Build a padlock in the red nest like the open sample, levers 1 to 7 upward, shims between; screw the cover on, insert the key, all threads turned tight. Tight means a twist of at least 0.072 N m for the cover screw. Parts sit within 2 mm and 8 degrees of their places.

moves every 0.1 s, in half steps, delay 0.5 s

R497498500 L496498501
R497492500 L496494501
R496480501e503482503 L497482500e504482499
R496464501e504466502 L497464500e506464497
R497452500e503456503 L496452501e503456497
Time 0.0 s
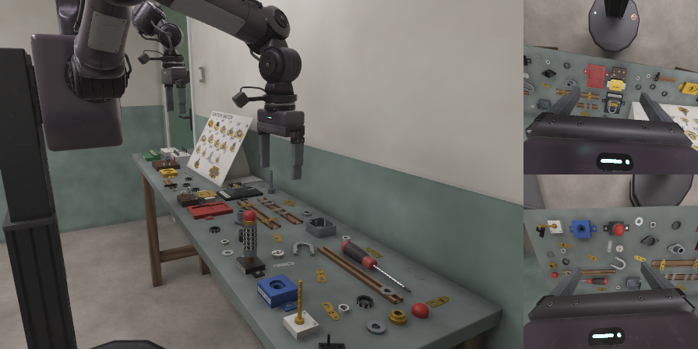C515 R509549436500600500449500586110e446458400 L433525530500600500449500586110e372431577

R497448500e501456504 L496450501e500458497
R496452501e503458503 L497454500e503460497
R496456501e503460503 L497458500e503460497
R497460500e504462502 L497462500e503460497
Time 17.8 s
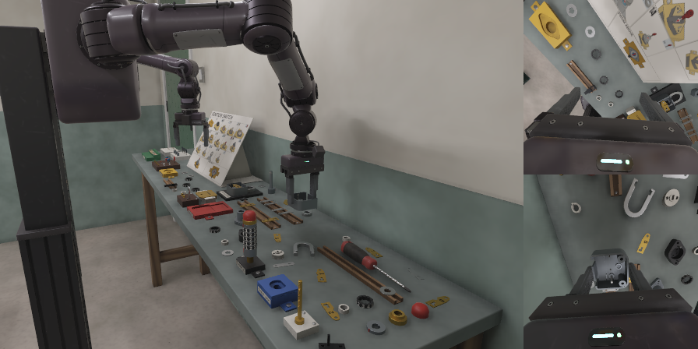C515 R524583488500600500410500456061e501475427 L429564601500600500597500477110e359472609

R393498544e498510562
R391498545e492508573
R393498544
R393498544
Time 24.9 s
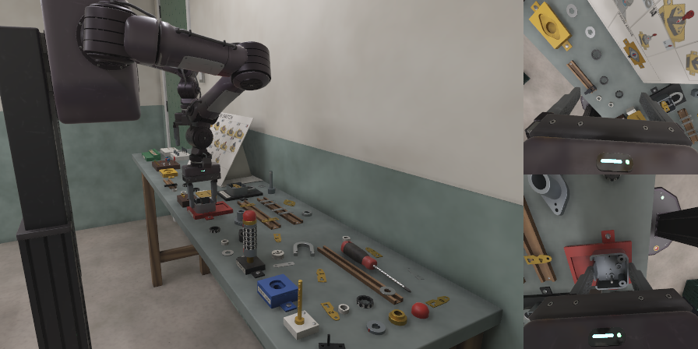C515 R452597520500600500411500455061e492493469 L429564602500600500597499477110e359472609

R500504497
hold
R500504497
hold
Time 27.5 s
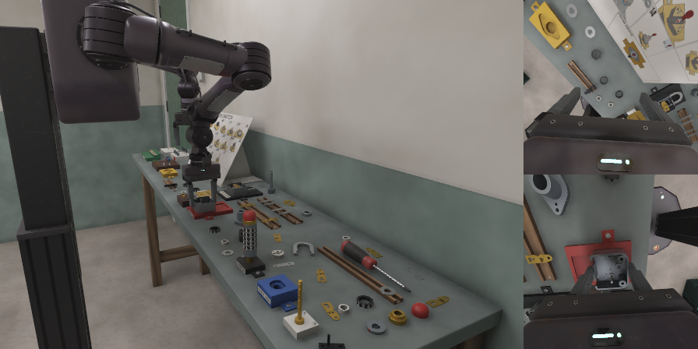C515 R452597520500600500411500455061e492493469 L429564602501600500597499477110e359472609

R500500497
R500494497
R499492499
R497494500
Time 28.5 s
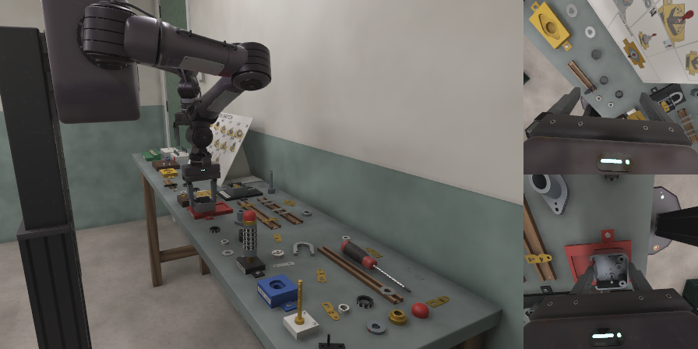C515 R452597520500600500411500455061e492493469 L429564602501600500597499477110e359472609

hold
hold
R500500497
R500494497
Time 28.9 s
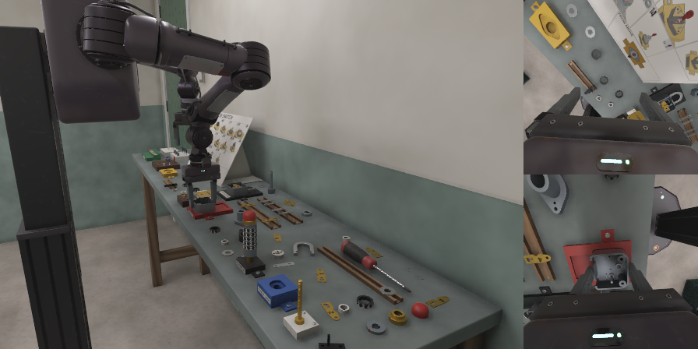C515 R451597520500600500411500455061e492493469 L429564602501600500597499477110e359472609

hold
R500494497
R500496497
R500500497
R500504497
R499506499
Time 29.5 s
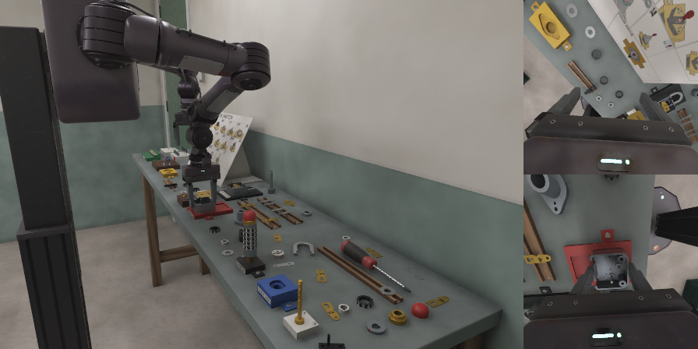C515 R452597520500600500411500455061e492493469 L429564602500600500597499477110e359472609

R499504499
hold
hold
hold
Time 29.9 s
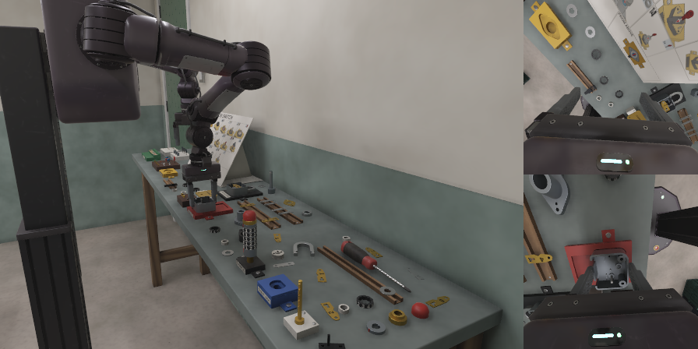C515 R452597520500600500411500455061e492493469 L429564602501600500597499477110e359472609

R500500497
R500504497
R500504497
hold
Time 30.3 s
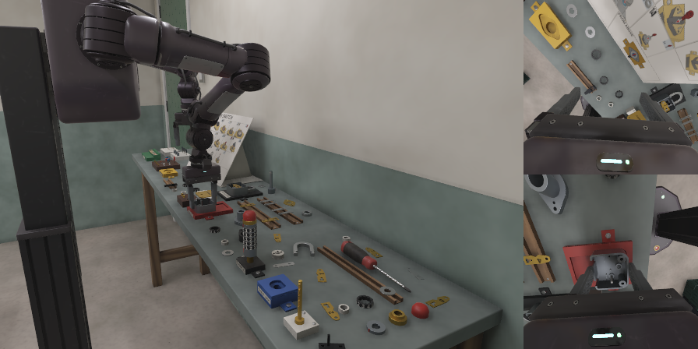C515 R452598520500600500411500455061e492494469 L429564602501600500597499477110e359472609

R499500499
hold
hold
R500498497
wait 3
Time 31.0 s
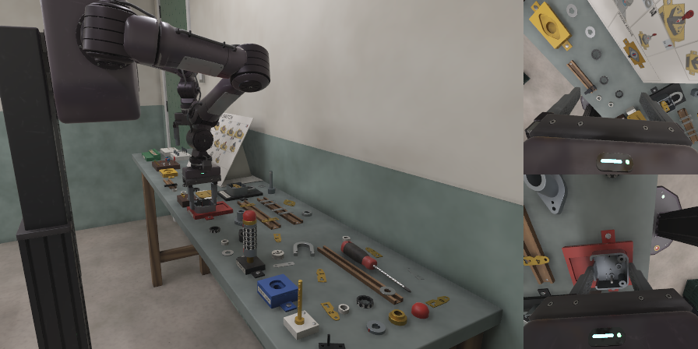C515 R452599520500600500411500455061e492494469 L429564602501600500597499477110e359472609

R500498497500500500512
hold
hold
hold
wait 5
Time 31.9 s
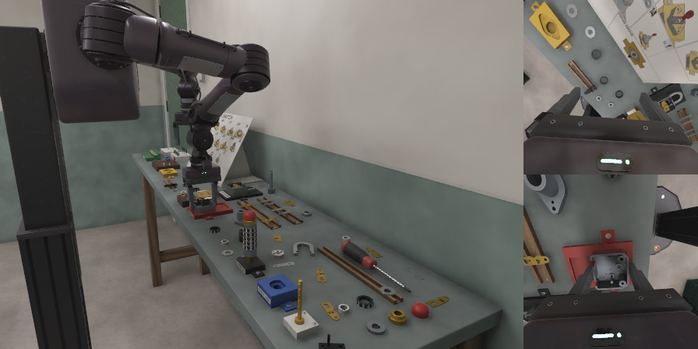C515 R452599520500600500411500455073e492494469 L429564602501600500597499477110e359472609

R499482496
R502462496500500500460
R507444493500500500460
R515436483500496500460
R535448467500490500461
R554468452500484500500
R572486437500478500500e529466420
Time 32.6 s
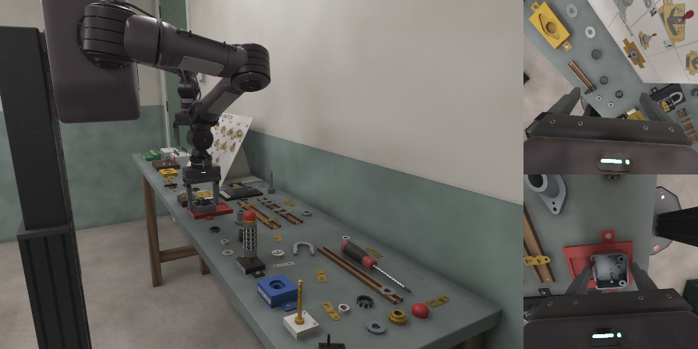C515 R452597520500600500411500455073e492494469 L429564602501600500597499477110e359472609

R583496427500472500500e525466410
R584498426500466500500e517470407
R583500427500462500500e509472414
R582500430500462500500
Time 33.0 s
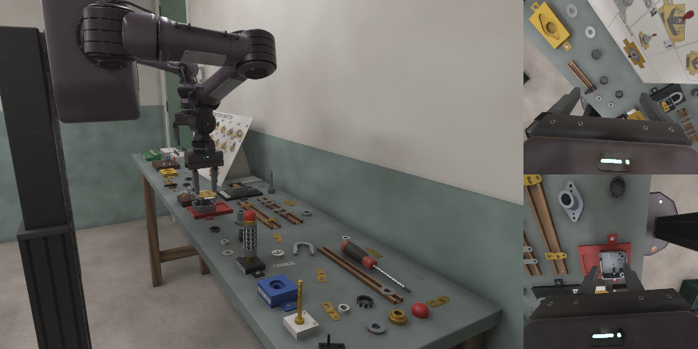C515 R458585516500600500413500450033e498484458 L429564602501600500597499477110e359472609

R582498430500460500500
R583498427500458500500
R584500429501460499500e488498420
R584500429500460497500e485506426
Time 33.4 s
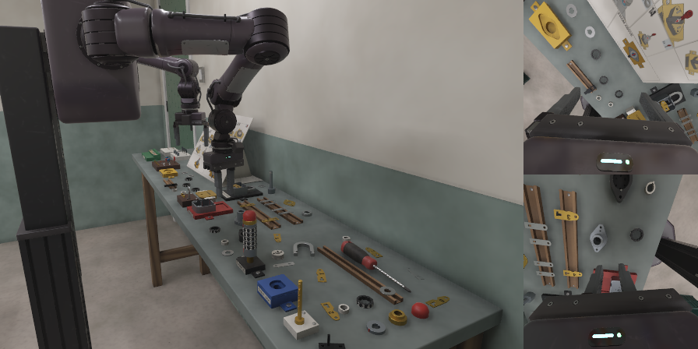C515 R476584500500600500427500432028e502477438 L429564602501600500597499477110e359472609

R583500427499460499500e483512433
R583498427499464499500
R581502429500466500500e484506454
R574510438500472500500e489512471
